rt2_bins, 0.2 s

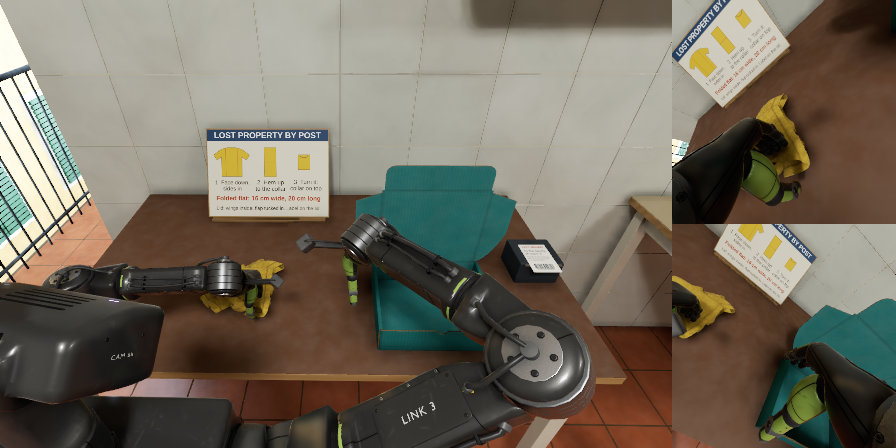R 427 -300 1003, 0 0 -100, 100 0 0, 96, tips 15 -12 123, 21 106 124, 4 106 125, -13 107 122, -28 104 102. L 495 -52 842, 0 0 -100, -100 0 0, 54, tips 15 -12 124, 21 -81 125, 4 -81 125, -12 -82 122, -28 -84 109. Base. Camera -139 -280 1572, 80 2 -60, 2 -100 -1

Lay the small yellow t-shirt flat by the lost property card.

0 128 128 128 128 128 128 0 128 128 128 128 128 128 128 128 128 128 128 128 128 128 128 128 128 122 129 127 130 112 128 128 128 128 128 128 128 128 128 128 128 128 128 128 128 128 128 128
